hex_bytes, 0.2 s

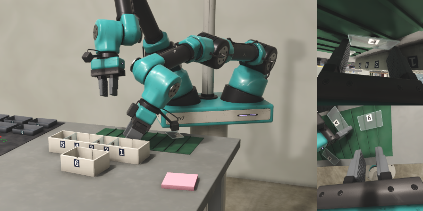R -157 310 1452, 3 94 -35, -94 15 31, 22. L -84 423 1336, -52 85 -7, 8 -3 -100, 69. Camera 445, 0 24 97, 100 0 0

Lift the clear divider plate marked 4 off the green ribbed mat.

800800800800800800C527C180078B80D7F287E544
